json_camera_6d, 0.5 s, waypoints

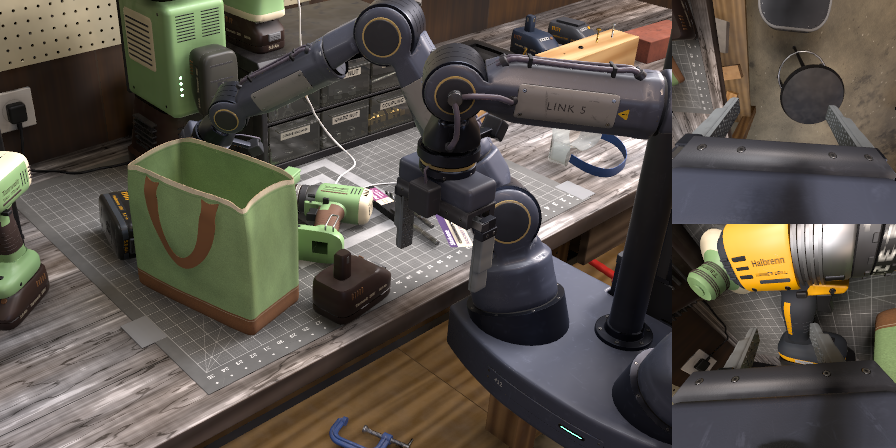R -290 -71 1575, -52 56 65, 26 82 -50, 64. L 124 41 1020, -1 86 52, 64 40 -65, 110. Camera 839, 1 -86 -52
{"right": {"position": [-0.290, -0.071, 1.575], "rotation": [0.814, 0.087, 0.575, 0.265, 0.824, -0.500], "gripper": 0.064}, "left": {"position": [0.124, 0.041, 1.020], "rotation": [0.765, -0.327, 0.555, 0.644, 0.399, -0.653], "gripper": 0.110}}

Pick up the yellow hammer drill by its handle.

{"right": {"position": [-0.286, -0.048, 1.574], "rotation": [0.810, 0.094, 0.579, 0.260, 0.827, -0.498], "gripper": 0.055}, "left": {"position": [0.124, 0.041, 1.020], "rotation": [0.765, -0.327, 0.555, 0.644, 0.398, -0.653], "gripper": 0.110}}
